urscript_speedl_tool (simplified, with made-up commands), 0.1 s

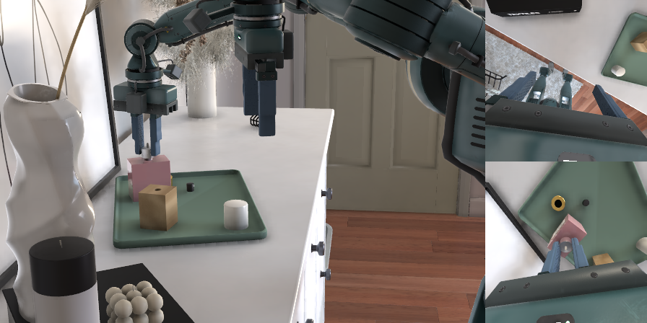R -186 405 1471, -1 100 2, 93 1 -37, 23. L 18 250 1061, 0 100 0, -16 0 99, 110. Base. Camera 1467, 0 28 96, 100 2 0

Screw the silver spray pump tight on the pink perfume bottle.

right: speedl(in_tool([-0.005, -0.005, -0.015, 0.00, 0.00, 0.00]), a=5)
right: rq_move(255)
left: speedl(in_tool([0.000, 0.000, 0.000, 0.00, 0.00, 0.00]), a=5)
left: rq_move(0)
set_base([0.000, 0.000, 0.00])
